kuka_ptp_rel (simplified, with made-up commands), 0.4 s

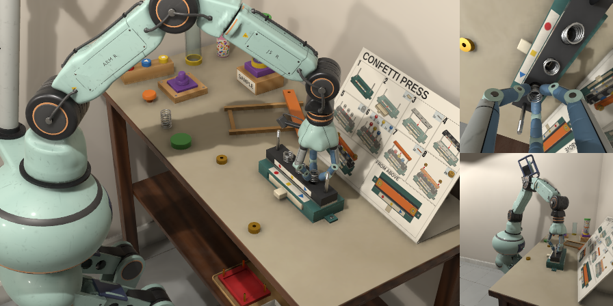R joints 37 33 81 8 58 -41, 440 -344 869, 0 0 -100, 100 0 0, 19, tips 0 -20 146, 14 7 146, -16 9 146. Torso joints 174. Camera -411 -1371 1895, 42 69 -59, 86 -52 0

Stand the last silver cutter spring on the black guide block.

PTP_REL {A1 -0.08, A2 0.55, A3 0.29, A4 0.06, A5 -0.84, A6 -0.05}
GRIP(4.7)
